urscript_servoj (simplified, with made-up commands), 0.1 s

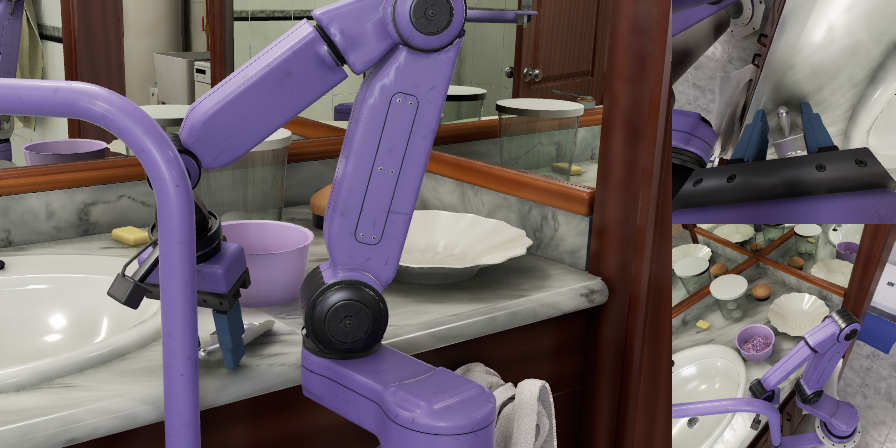R joints -51 -57 -19 146 -17 63 128, 98 245 1058, 30 -6 -95, 19 98 0, 42. Camera -767 -50 1437, 95 18 -26, 19 -98 2
servoj([-0.8925, -0.9970, -0.3297, 2.5451, -0.3024, 1.1022, 2.2388])
rq_move(141)

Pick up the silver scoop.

servoj([-0.8919, -0.9977, -0.3285, 2.5462, -0.3027, 1.0995, 2.2396])
rq_move(250)
